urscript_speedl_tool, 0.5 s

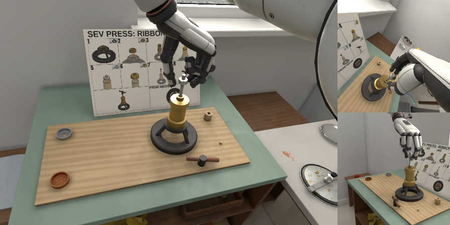R 71 319 508, 1 100 -1, 95 0 30, 36, tips 21 38 176, 34 96 178, 9 95 177, -15 58 90, -31 56 82. Camera 559, 7 65 75, 99 -10 0

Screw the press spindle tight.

speedl(in_tool([-0.002, 0.002, 0.000, 0.00, -0.02, -1.40]), a=5)
rq_move(189)
set_thumb([0.000, 0.000, 0.000])
set_index([0.000, 0.000, 0.000])
set_middle([0.000, 0.000, 0.000])
set_ring([0.000, -0.004, 0.006])
set_little([0.001, 0.000, 0.003])
